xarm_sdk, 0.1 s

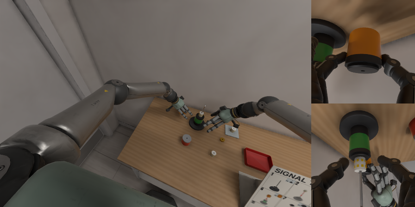R 673 -183 146, 20 54 -82, -94 35 0, 47, tips 0 -33 144, 23 100 131, 0 32 146, -23 102 129. L 742 6 101, 37 -44 -82, 77 64 0, 51, tips 0 37 145, 23 -78 145, 0 -32 146, -23 -77 145. Base. Camera 133 24 780, 64 21 -74, 31 -95 0
right.set_servo_cartesian([673.1, -183.0, 146.1, 179.8, 34.9, -110.6])
right.set_gripper_position(317)
right.move_thumb(0.0, -33.0, 144.4)
right.move_index(23.0, 100.4, 131.1)
right.move_middle(0.0, 31.8, 146.4)
right.move_ring(-23.0, 102.3, 129.2)
left.set_servo_cartesian([741.8, 5.8, 101.4, 180.0, 35.1, 129.8])
left.set_gripper_position(344)
left.move_thumb(0.0, 36.5, 144.7)
left.move_index(23.0, -78.2, 145.0)
left.move_middle(0.0, -32.2, 146.3)
left.move_ring(-23.0, -77.1, 144.8)
base.move(0.0, 0.0, 0.0)

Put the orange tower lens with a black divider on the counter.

right.set_servo_cartesian([681.6, -178.7, 150.5, 180.3, 35.2, -112.4])
right.set_gripper_position(322)
right.move_thumb(0.0, -33.3, 144.4)
right.move_index(23.0, 103.2, 128.4)
right.move_middle(0.0, 32.5, 146.4)
right.move_ring(-23.0, 102.0, 129.3)
left.set_servo_cartesian([743.3, 11.0, 73.1, 179.5, 35.3, 132.0])
left.set_gripper_position(244)
left.move_thumb(0.0, 16.8, 139.9)
left.move_index(23.0, -78.5, 144.9)
left.move_middle(0.0, -0.3, 135.5)
left.move_ring(-23.0, -77.8, 144.9)
base.move(0.0, 0.2, 0.0)
